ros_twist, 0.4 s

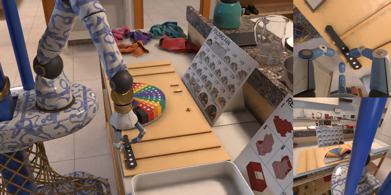R 307 -288 840, 0 0 -100, 44 -90 0, 40, tips 0 -28 133, 24 14 132, -24 14 133. Base. Camera 216 -1170 1573, 16 84 -52, 98 -20 -2

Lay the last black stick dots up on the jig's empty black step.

twist: {linear: {x: 0.002, y: -0.005, z: -0.052}, angular: {x: 0.00, y: 0.00, z: 0.00}}
gripper: {position: 0.040}
thumb: {thumb_x: 0.000, thumb_y: 0.000, thumb_z: 0.000}
index: {index_x: 0.000, index_y: 0.000, index_z: 0.000}
middle: {middle_x: 0.000, middle_y: 0.000, middle_z: 0.000}
cmd_vel: {linear: {x: 0.000, y: 0.000}, angular: {z: 0.000}}
